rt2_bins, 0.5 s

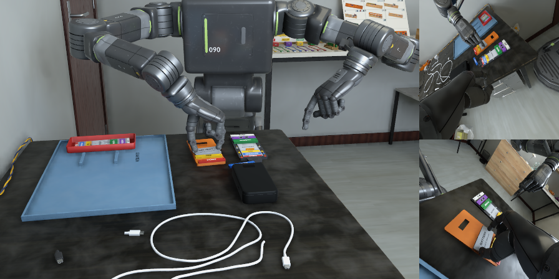R 508 -39 775, 0 0 -100, -35 94 0, 29, tips 16 16 125, 16 75 126, 6 43 65, -10 41 58, -21 40 53. L 464 265 822, -3 11 -99, -29 95 11, 0, tips 33 -77 94, 28 -109 121, 6 -41 64, -10 -37 59, -22 -37 55. Base. Camera 1502 32 1161, -94 -6 -35, -6 100 -1

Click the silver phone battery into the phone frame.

0 124 139 144 128 128 124 217 128 128 128 128 128 128 128 130 125 127 129 127 127 130 126 128 128 128 128 128 128 255 128 128 128 128 128 128 128 128 128 128 128 128 128 128 128 128 128 128
